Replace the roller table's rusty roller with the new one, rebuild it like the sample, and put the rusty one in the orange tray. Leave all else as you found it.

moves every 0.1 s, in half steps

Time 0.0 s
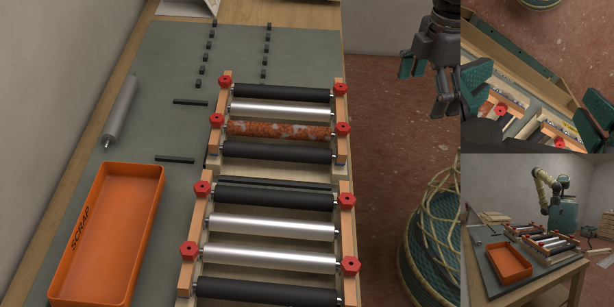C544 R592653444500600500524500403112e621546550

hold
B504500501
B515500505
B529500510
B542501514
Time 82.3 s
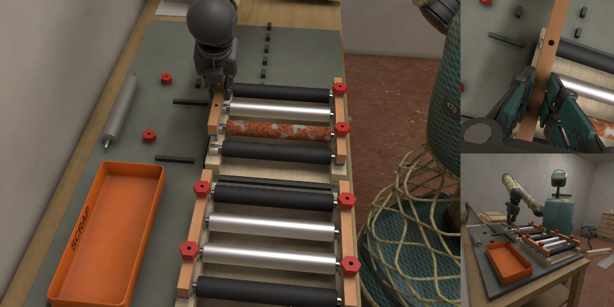C544 R496671475504591542600500491018e533578557

R474498501
R451498503e488516496
R433500506e484522494
R427512508e480526489
R433524506e478528486
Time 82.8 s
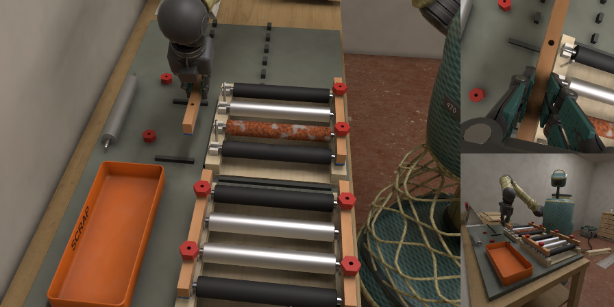C544 R482672476505591542600499490018e529583555

R452548502
R474570501
R490578500e479534491
R499568498498500501500e480530497
R502548499e486522498
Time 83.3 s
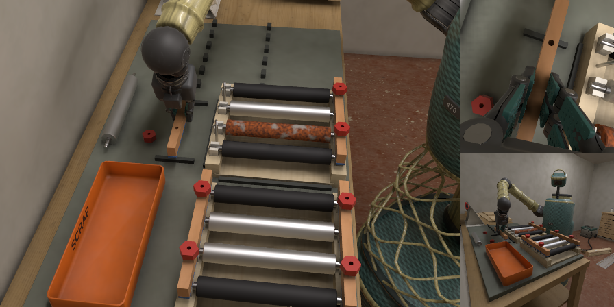C544 R474689477504591542600500490018e523592552

R502530499
R502520499
R502514499
R502508499
hold
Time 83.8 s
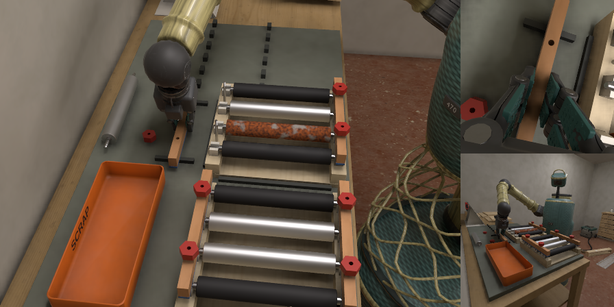C544 R475695476504591542600500490018e522594551

hold
R500498500
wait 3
R502500499500500500513
hold
hold
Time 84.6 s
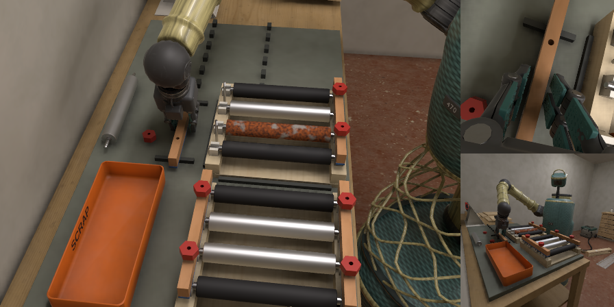C544 R475695476504591542600500490031e522594551

hold
R500494500
R500482500
R501462502500498500500
R501434502498494501500e517474517
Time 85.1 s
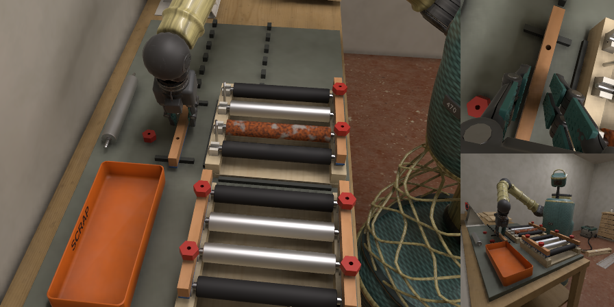C544 R475689477504591542600500492031e523592552

R502414499496484501519e522468528
R503408498490468500500e528466539
R515418494487456499500e527470549
R539442489487450499500e524478554
R563468485488448496500e520488557
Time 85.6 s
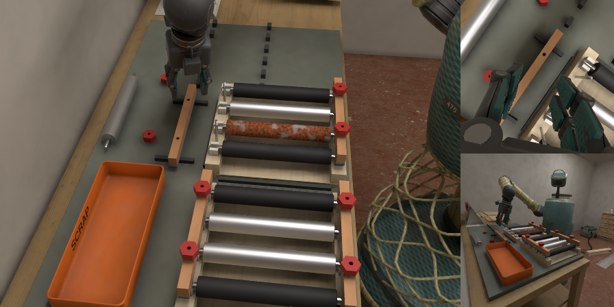C544 R481669475491595531596500528050e530584563

R585488479487444495500e516496554
R599496477485444493500e513502552
R605500475486442490500e509508547
R604502473487442489500e504512541
R605502475488442486500e500516534
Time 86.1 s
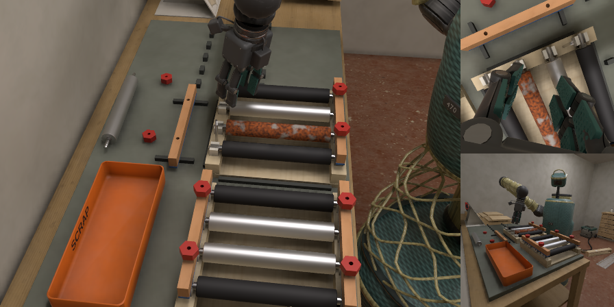C544 R508668468486598512567501574050e533584577

R605500475490442485500e496518525
R606502474491442484500e493518515
R605502475493444483500e492518506
R594502477496448483500e489518498
R579502481497458485500e487516492
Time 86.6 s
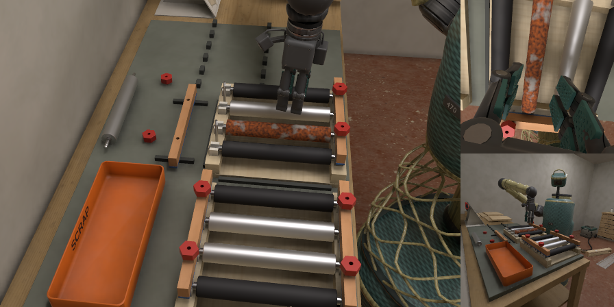C544 R535668462496600501522500598050e532588580

R558502486499470488500e489510491
R535500490500482493500
R514500495499492496500
R503502498
hold
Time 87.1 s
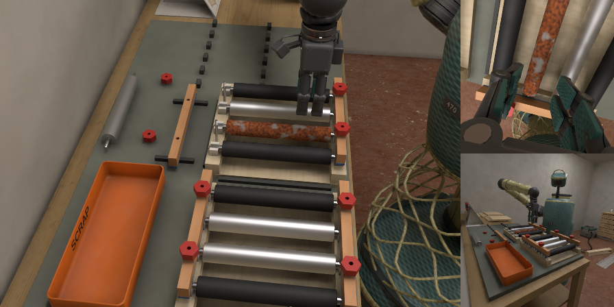C544 R541668461500600500510500600050e530589579

R500500500
R500504500500500500496
R502518499
R500536497
R500556497500502500500e484520487
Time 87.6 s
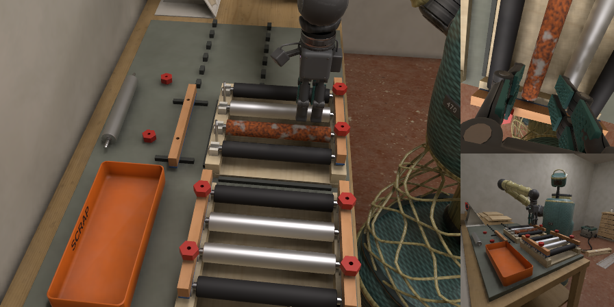C544 R541674460500600500510500599046e529590578

R500566497e480526485
R500564497500502500500e482524486
R502552499e485520489
R502540499
R500528500
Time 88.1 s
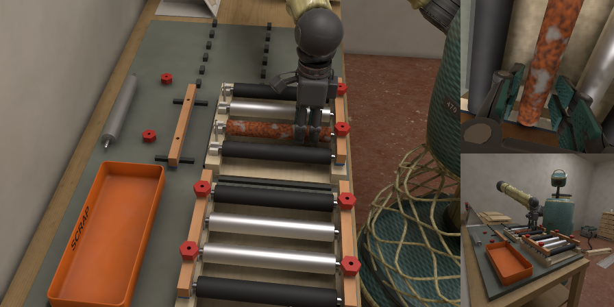C544 R542689460500600500511500599046e525596574

R500514500
hold
hold
R502500499500500500460
R502500499500500500460
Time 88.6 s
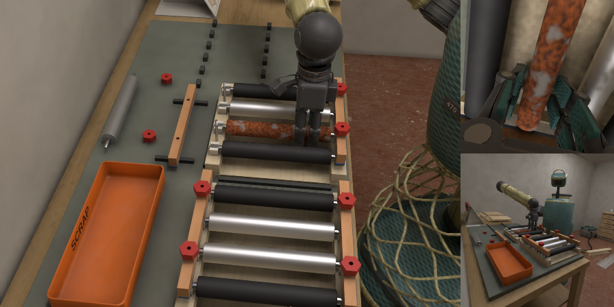C544 R542690460500600500511500599033e524597574

R500500500500500500460
hold
R500496500501500502500
R497492500503500510500
R494486499502500516500
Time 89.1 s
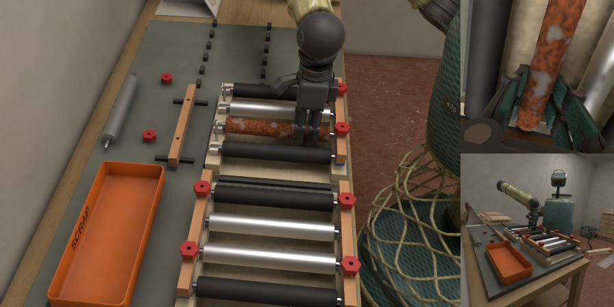C544 R541689460496600501511500599033e525595573

R488486501502500516500
R478490503501500512500
R471492504500500507500
R471484504e503502510
R477468502e506498513
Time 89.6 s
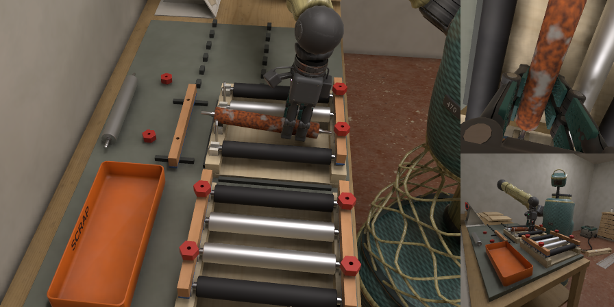C544 R534686461489599501511500599033e527592574

R481452501500500503500e512488514
R486440500e516482513
R488434501e520478511
R490430500501504502500e519476509
R484436494501510502500
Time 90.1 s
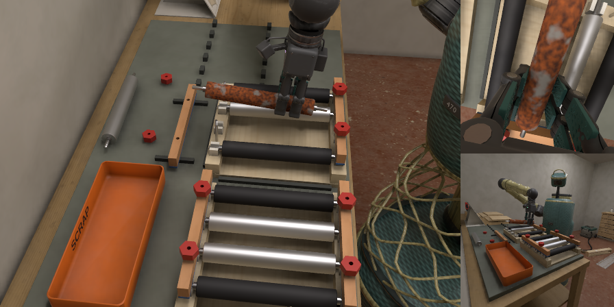C544 R530669461488599501514500599033e531588578

R465456485500522500500
R447478477500534497500
R429492469500544497500e492496461
R422496467499548498500e487502458
R421498465497550500500
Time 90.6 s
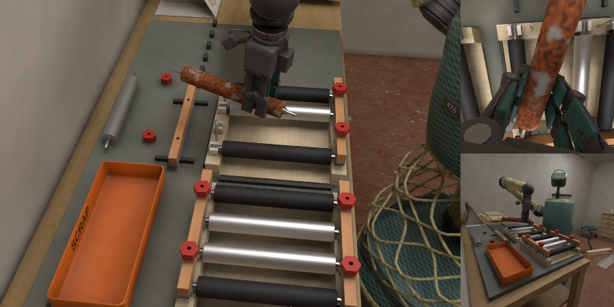C544 R513665454493600505549499587033e530586570

R420498466497552500500
R421498465497550500500e489500454
R420498466497550500500e488504452
R421498468498550501500e490504451
R422498467498552501500e489506449
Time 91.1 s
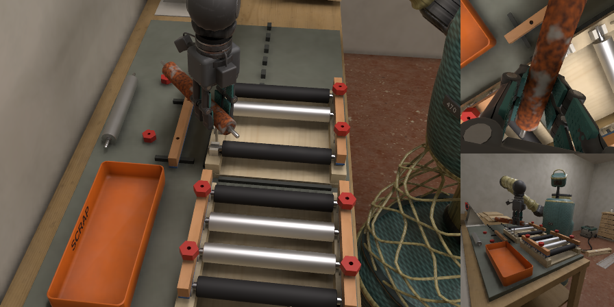C544 R491665445498600505584499554033e527587557

R421498465496552501500
R420498466496550501500
R421498468497550500500
R422496467498550501500e490514444
R425498467497546502500
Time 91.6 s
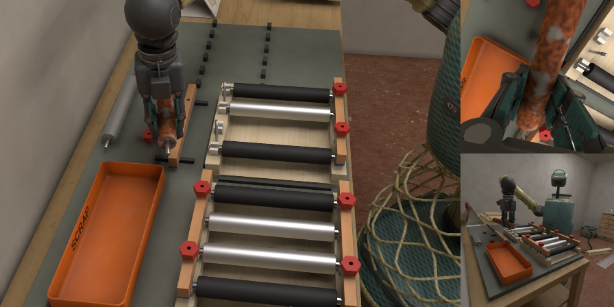C544 R469665435501600501600499508033e524590543

R436500472497540502500
R455498481498530501500
R474498487500518503500
R489498495
hold
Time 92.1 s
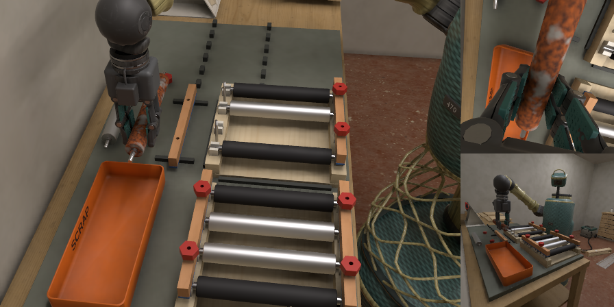C544 R460665431500600499599500489033e523592534

R503496500502500499500
hold
hold
R496502488
R493506473
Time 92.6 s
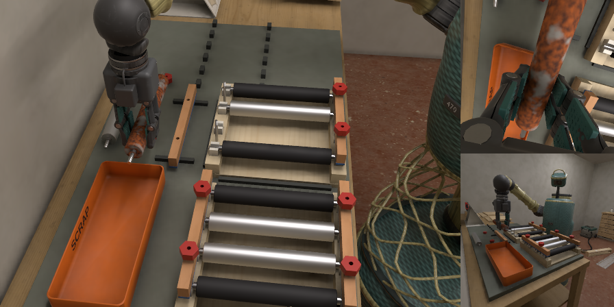C544 R460665430500600499599500489033e523592533

R487514450
R480518433e491534425
R474522418e491546408
R469526412
R471526408501500502500
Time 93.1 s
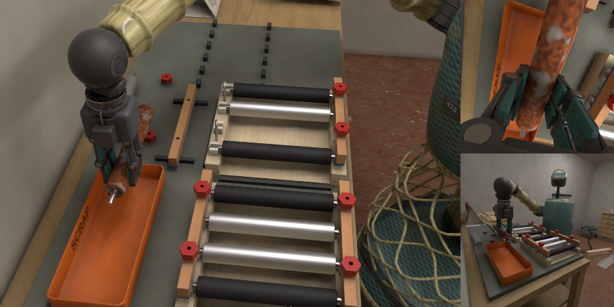C544 R453672410501600500599499489033e521602512

R471526408
R471526410
R472526415
R476530429
R481536442
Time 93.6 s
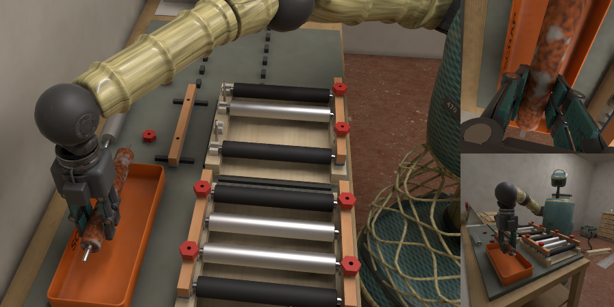C544 R446680387501600500599499489033e527623478

R485544462
R493560480
R498562494
R498546501
R501530502
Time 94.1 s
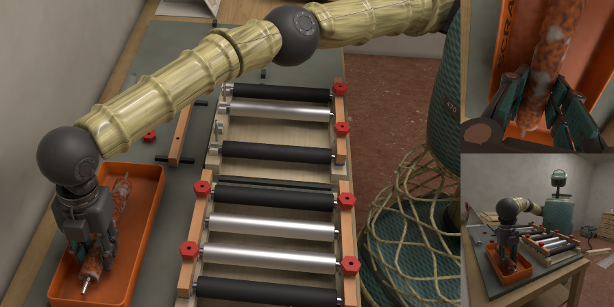C544 R445694383500600500599500489033e530636469

R503520500
R501514502
hold
hold
hold
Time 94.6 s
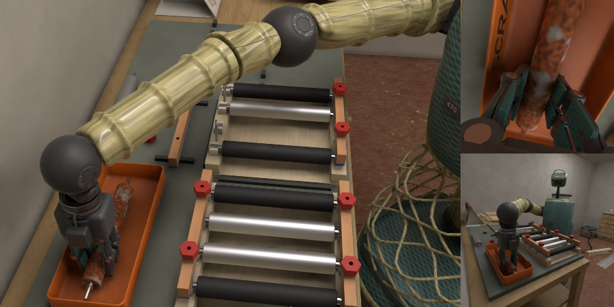C544 R445697383500600500599500489033e529637469

hold
hold
R500498500500500500513
hold
R501500502
hold
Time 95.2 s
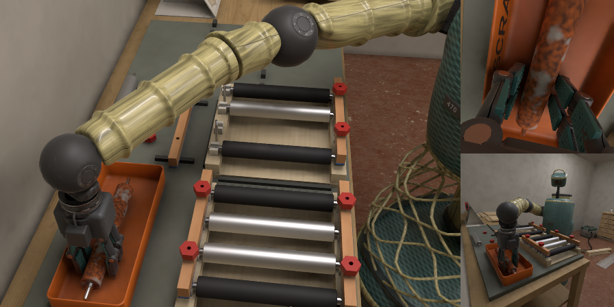C544 R445697383500600500599500489046e529637470

R500498500
R502486499
R502470499
R500440500
R501416502500500500524
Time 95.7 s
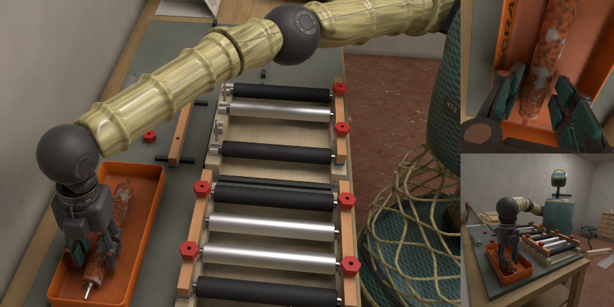C544 R445690383500600500599500488046e530635468

R503402500500500503500
R501402502502500506500
R498426511502500506500
R501460519502498506500e478442552
R498474531e471440570
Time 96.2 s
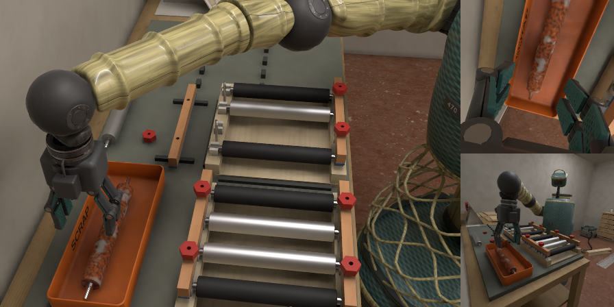C544 R445669385495600501599505489070e532625469

R498478536501500504500e475442572
R499486550500500507500e469430595
R496496571500500507500e469430612
R494498592500500507500e472434620
R497498600500498507500
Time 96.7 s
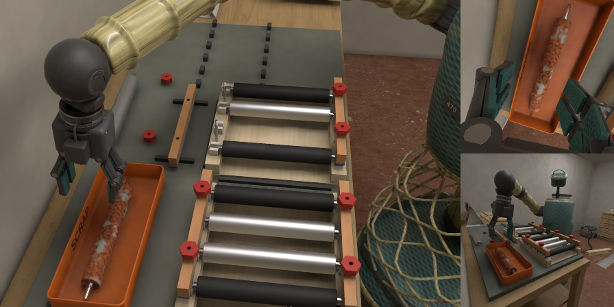C544 R443667402489599502599511489070e525607496

R497498607501498509500
R495498611500498510500
R494500609501498509500e498458614
R494498609501500509500e500466608
R494498609500500507500e505470604
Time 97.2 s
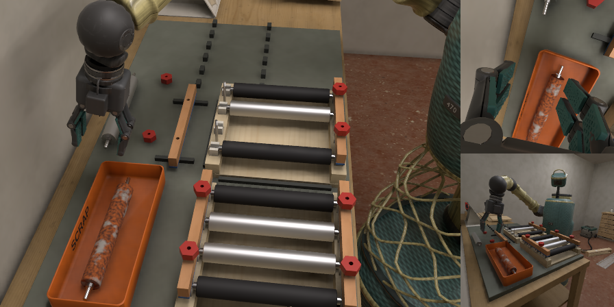C544 R442667432479598502597521491070e523593528

R496498608501500504500e507476600
R494498609502500503500e509482596
R494500609e511488595
R497502607e511496592
R495502604e512498587
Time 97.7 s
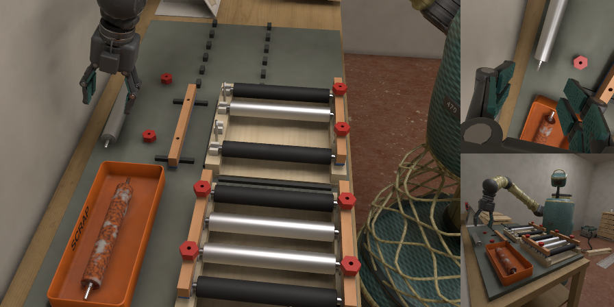C544 R440667462476597502597524491070e526588556

R497516586e511504571
R497536558500500500500e502512548
R498548531e496516525
R500544510e492514506
R501530502
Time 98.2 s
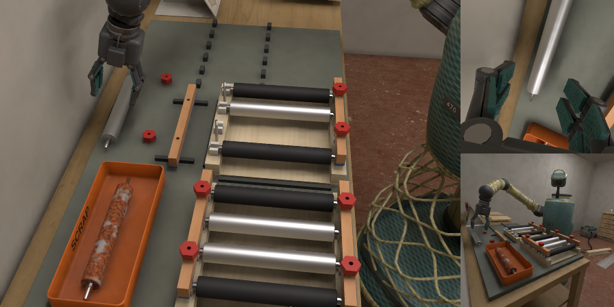C544 R439676476476597502597524491070e526591567

hold
hold
hold
hold
hold
R499512498500500500478
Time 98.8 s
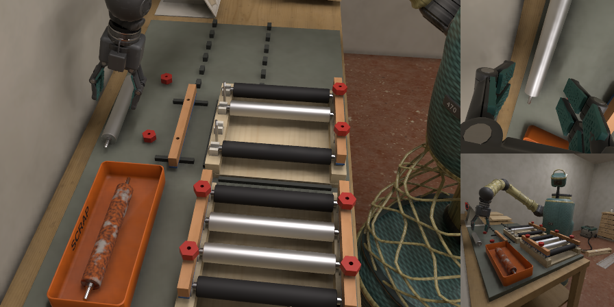C544 R440677476476597502597524491070e526591567

R494528499
R490548500
R490558500e484528494
R490558500e482530496
R490552503
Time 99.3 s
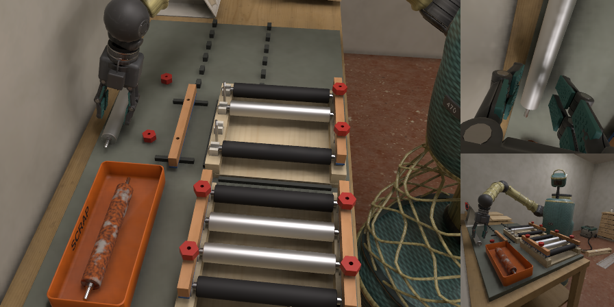C544 R437690476476597502597524491048e522597565

R491540501
R493530500
R497518500
hold
hold
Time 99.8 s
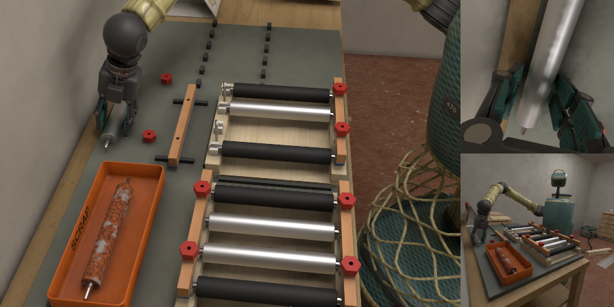C544 R436697477476597502597524491048e520600564

hold
hold
hold
R500498500500500500460
R500498500500500500460
R500498500500500500460
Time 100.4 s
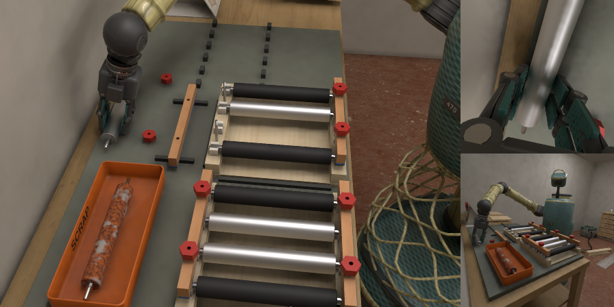C544 R436697477476597502597524491033e520600564

R502500499500500500490
R502492499500500500490
R506480498500500500490
R510454497e510482507
R516428498e517472510
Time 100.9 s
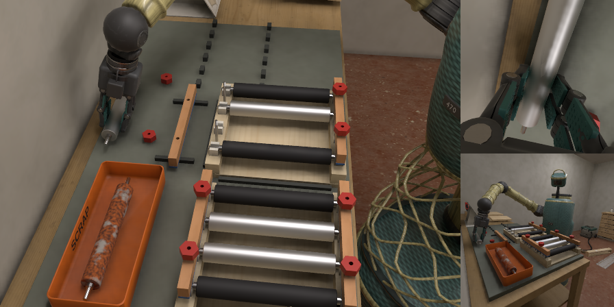C544 R436693476476597501597524491033e522598565

R514408500e521464509
R509398499e523464505
R506398498502498499500e521466502
R504410499e519470499
R510432497e517474500
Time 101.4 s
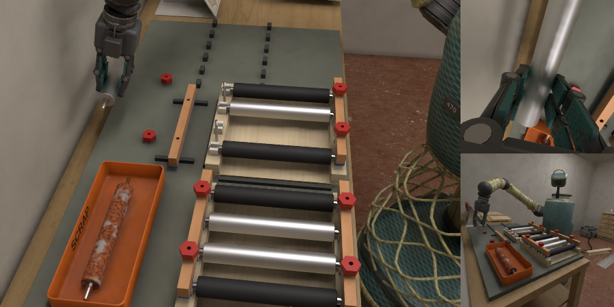C544 R439667476476597501597524492033e528589567

R528460495503498500500e516478506
R552480490502488499500e517480517
R577492487504472495500e516486530
R592496484505460494500e515492536
R598498482505454494500e514496534
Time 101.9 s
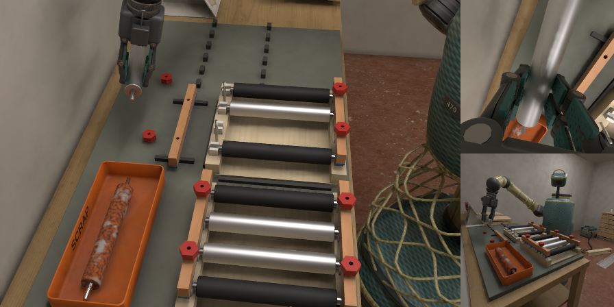C544 R454662474478598499597522510033e532584574

R601498483507450493500e513498532
R601498483509448491500e511498526
R602498482509448491500e509496520
R601500483508450494500e509496516
R601498483509450496500e508496511
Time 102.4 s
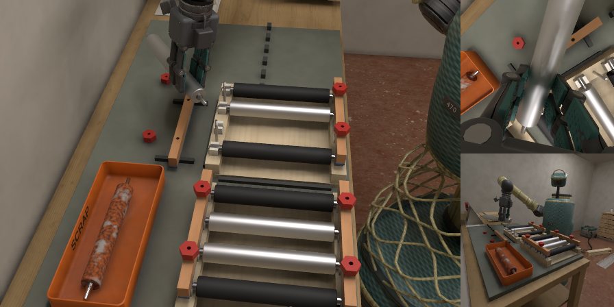C544 R482662469485599496582514555033e535584581

R601498483509448496500e506496505
R601498483510448497500e506494501
R601498483510448497500
R601500483510450497500
R602500482512450499500e504488488
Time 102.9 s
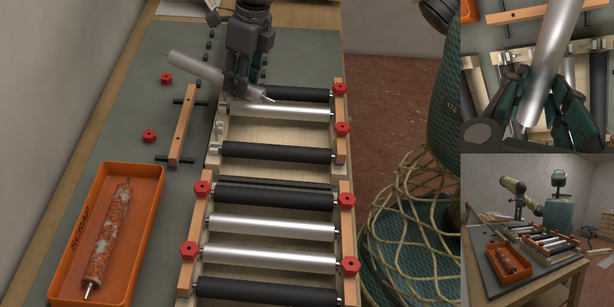C544 R509662465489599499547507588033e537581582

R598502482510450500500
R589506484508454501500
R570522488506466501500
R546548492504480499500e486510480
R524566495503490500500e477520482
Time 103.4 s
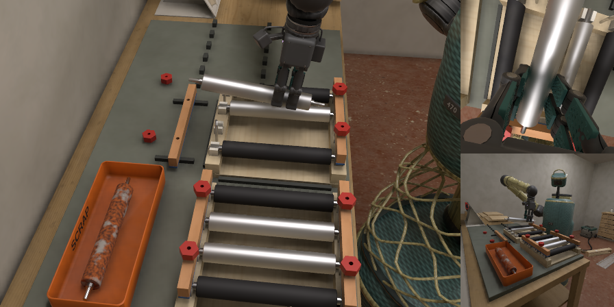C544 R530667461488599501513500599033e537580577

R510570497
R510562497
R512556499
R512540499
R516522498
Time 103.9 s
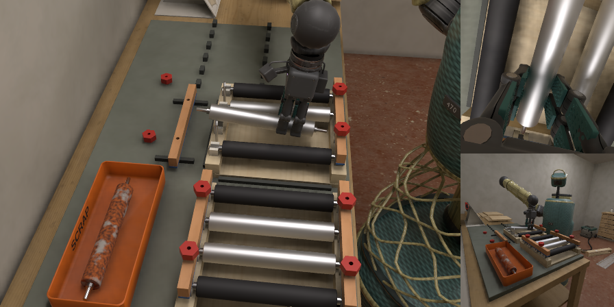C544 R533684461488599501511500599033e532584573

R516508498e495504493
Re496504498
R502500499
hold
hold
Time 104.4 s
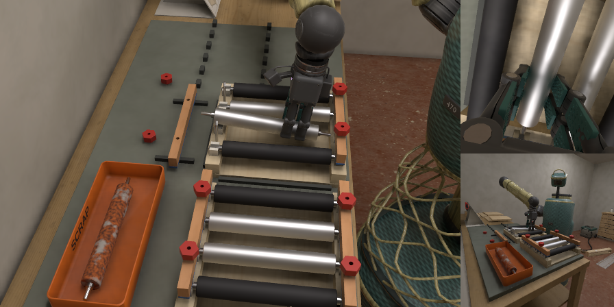C544 R535686461488599501511500599033e531585572

R502496499
R504494499
R507496500
R509498499
R510502497
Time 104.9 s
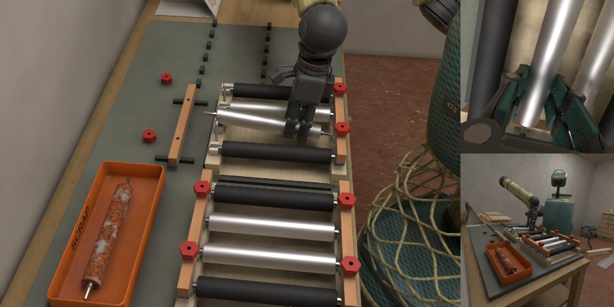C544 R536686460488599501512500599033e532584572

R513500498
R513498498
R500498500
R497498500
hold
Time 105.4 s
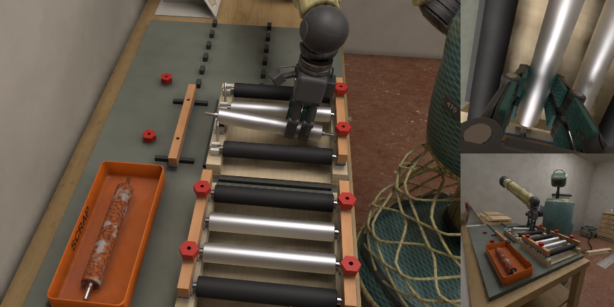C544 R537686460488599501511500599033e532584571

hold
hold
hold
R501496502
R500496503
hold
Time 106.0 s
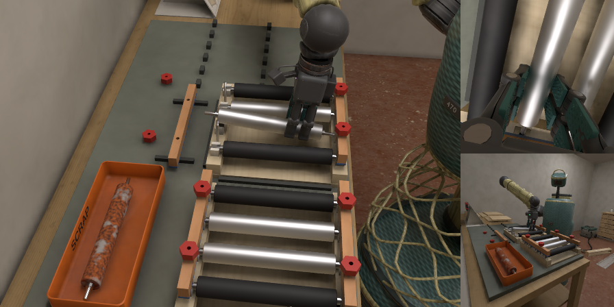C544 R537685461488599501511500599033e532584571

R503498500
R509498499500498500500
R512498499
R513500498500500500500
R513500498500500497500
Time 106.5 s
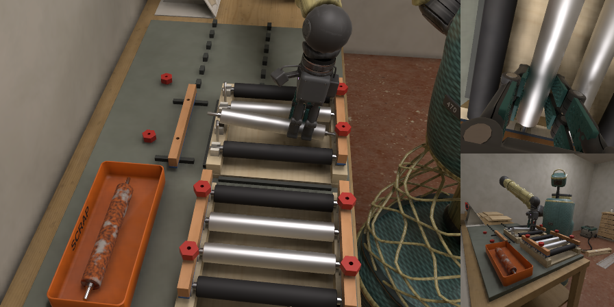C544 R539686461489599501511500599033e532583571

R512500499
R510500500500500497500
R512500499499498496500
R513502498499498496500
R509502499498500494500
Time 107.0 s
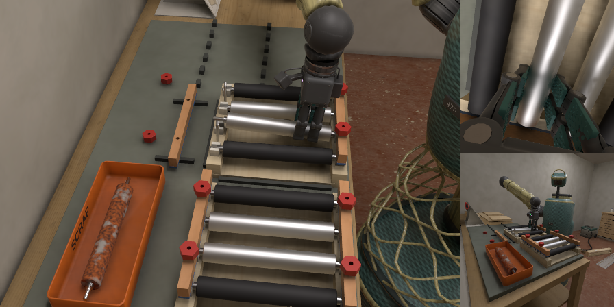C544 R542687460493600501511500599033e531584571

R504502499500500493500
R500504500500500493500
R500504500499500496500
R500502500499500496500
hold
